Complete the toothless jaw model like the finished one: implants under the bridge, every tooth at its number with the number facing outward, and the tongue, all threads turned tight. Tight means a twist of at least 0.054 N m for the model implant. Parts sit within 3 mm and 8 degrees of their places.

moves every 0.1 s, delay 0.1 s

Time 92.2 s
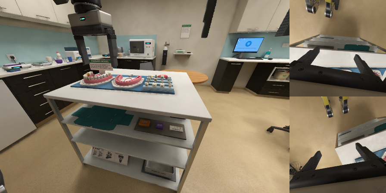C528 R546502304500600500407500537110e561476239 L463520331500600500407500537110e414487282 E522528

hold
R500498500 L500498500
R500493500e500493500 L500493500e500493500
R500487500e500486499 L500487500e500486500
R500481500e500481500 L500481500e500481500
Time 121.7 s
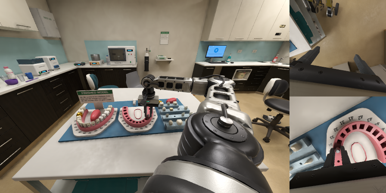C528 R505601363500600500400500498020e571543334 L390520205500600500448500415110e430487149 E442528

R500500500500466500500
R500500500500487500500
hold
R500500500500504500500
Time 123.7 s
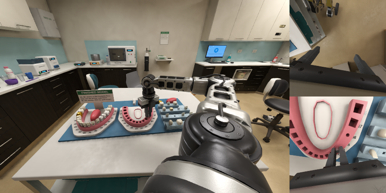C528 R505600363500600500592500540012e571542334 L390519205500600500448500415110e430487150 E442528

R500500501500559500500e500503500 Le500499500
R500500501500559500500 Le497500498
R500500501500560500500
R500500501500560499500
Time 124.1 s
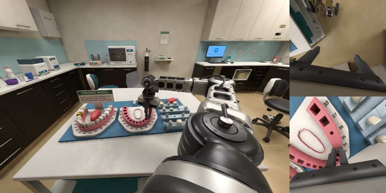C528 R505601363499600500588500453012e571544334 L390520205500600500448500415110e430487149 E442528

R500500501500560499500e499502499
R500500501500556500500
R500500501500535500500
hold
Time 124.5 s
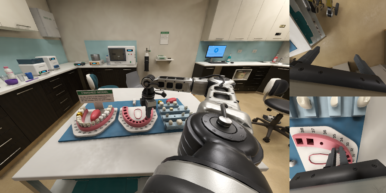C528 R505601363500600500525500403012e571543334 L390520205500600500448500415110e430487149 E442528

hold
hold
R500500501500500500510
R500500501500500500508
hold
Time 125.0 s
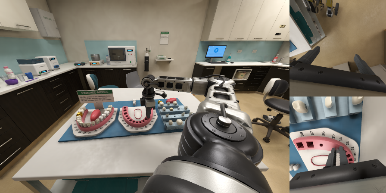C528 R505601363500600500520500402021e571543334 L390520205500600500448500415110e430487149 E442528

hold
R500500499500487500500
R500500500500463500500
R500500500500447500500
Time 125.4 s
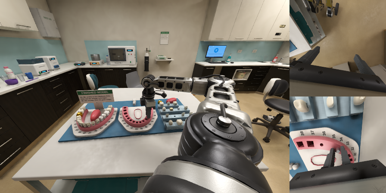C528 R505601363500600500528500404020e571543334 L390520205500600500448500415110e430487149 E442528

R500500500500443500500
R500500500500442500500
R500500500501441500500e501503499 Le500499500
R500500500500441500500
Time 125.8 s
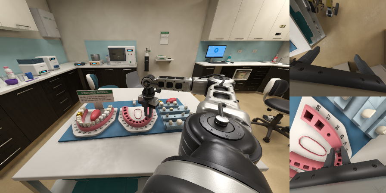C528 R505601363500600500590500456020e571542335 L390520205500600500448500415110e430487149 E442528

R500499500500442500500
R501500499500442500500
R500500500500442500500
R500500500500442500500
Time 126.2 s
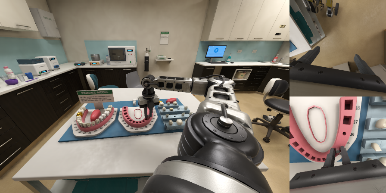C528 R505601363500600500591500541020e571543334 L390520205500600500448500415110e430487149 E442528

R500500500500441500500
R500500500500441500500e501503500 Le500499500
R500500500500442500500
R500500500500442500500
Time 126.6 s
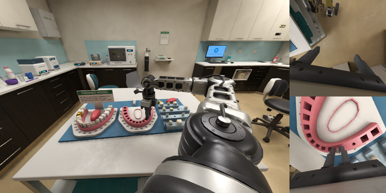C528 R505601363500600500516500599020e571544334 L390520205500600500448500415110e430487149 E442528

R500501500499442500500
R500500500500442500500
R500500500500441500500
R500500500500441500500
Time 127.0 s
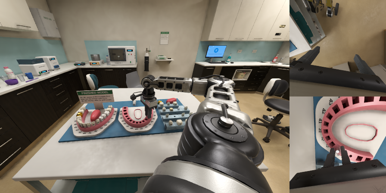C528 R505601363500600500443500582020e571543334 L390520205500600500448500415110e430487149 E442528

R500500500500442500500
R500500500500442500500e500502500
R500500500500442500500
R500499500500442500500
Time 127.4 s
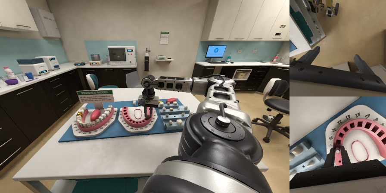C528 R505601363500600500400500508020e571543334 L390520205500600500448500415110e430487149 E442528

R500500500500441500500
R500500500500454500489
R500500500500478500500
hold
